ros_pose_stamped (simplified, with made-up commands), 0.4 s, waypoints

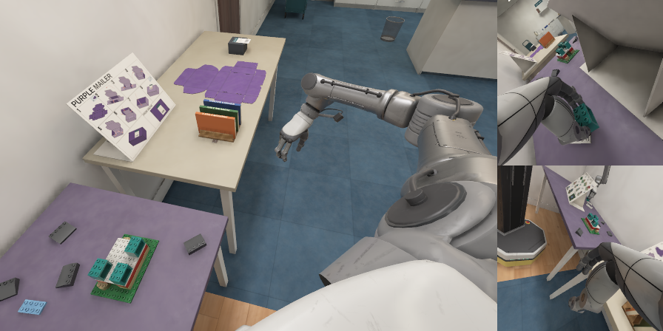R 541 -497 164, 0 0 -100, 0 100 0, 57, tips 13 14 134, 25 87 136, 7 88 135, -11 43 71. L 334 650 83, 0 1 -100, -40 91 1, 41, tips 14 -23 134, 26 -80 135, 7 -80 135, -11 -46 60. Base. Camera 120 -42 779, 55 -36 -75, -54 -84 0
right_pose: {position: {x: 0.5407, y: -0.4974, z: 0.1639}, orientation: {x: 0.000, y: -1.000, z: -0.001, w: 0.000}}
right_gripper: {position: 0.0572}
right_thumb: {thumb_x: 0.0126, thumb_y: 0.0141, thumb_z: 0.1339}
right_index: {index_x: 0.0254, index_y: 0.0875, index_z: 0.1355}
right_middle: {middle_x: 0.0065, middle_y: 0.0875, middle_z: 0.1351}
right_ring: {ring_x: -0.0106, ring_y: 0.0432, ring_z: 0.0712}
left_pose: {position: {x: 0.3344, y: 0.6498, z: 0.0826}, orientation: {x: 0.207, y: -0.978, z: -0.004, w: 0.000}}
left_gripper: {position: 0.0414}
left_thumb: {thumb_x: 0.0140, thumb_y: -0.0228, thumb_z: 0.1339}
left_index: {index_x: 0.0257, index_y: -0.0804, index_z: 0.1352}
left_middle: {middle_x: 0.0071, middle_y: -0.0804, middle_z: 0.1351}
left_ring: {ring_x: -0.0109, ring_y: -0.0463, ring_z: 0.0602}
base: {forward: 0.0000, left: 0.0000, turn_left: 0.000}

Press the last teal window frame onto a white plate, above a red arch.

right_pose: {position: {x: 0.5406, y: -0.4974, z: 0.1639}, orientation: {x: 0.000, y: -1.000, z: -0.002, w: 0.000}}
right_gripper: {position: 0.0570}
right_thumb: {thumb_x: 0.0125, thumb_y: 0.0144, thumb_z: 0.1339}
right_ring: {ring_x: -0.0106, ring_y: 0.0434, ring_z: 0.0709}
left_pose: {position: {x: 0.4401, y: 0.5487, z: 0.1014}, orientation: {x: 0.251, y: -0.968, z: -0.001, w: 0.002}}
left_gripper: {position: 0.0266}
left_thumb: {thumb_x: 0.0171, thumb_y: -0.0590, thumb_z: 0.1218}
left_index: {index_x: 0.0236, index_y: -0.0610, index_z: 0.1304}
left_middle: {middle_x: 0.0066, middle_y: -0.0620, middle_z: 0.1292}
left_ring: {ring_x: -0.0109, ring_y: -0.0456, ring_z: 0.0609}
base: {forward: -0.0001, left: 0.0000, turn_left: 0.000}
